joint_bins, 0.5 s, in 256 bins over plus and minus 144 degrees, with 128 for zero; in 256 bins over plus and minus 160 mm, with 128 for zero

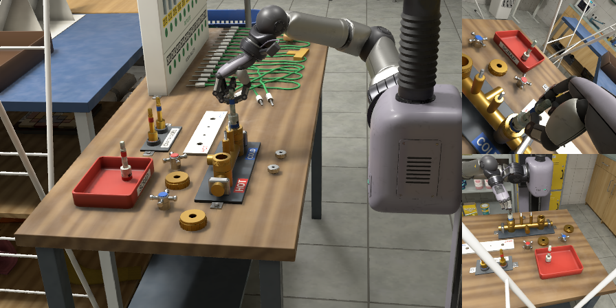R joints 151 86 55 123 -82 -71 34, 424 -222 931, -3 21 -98, 99 16 0, 1, tips 14 30 91, 15 49 93, 5 37 53, -8 35 48. Torso joints 595. Base. Camera 168 1147 1495, 17 -88 -44, -99 -16 -6

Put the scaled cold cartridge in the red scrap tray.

123 111 127 120 130 138 134 0 129 129 127 128 128 128 128 128 128 128 128 128 128 128 128 128
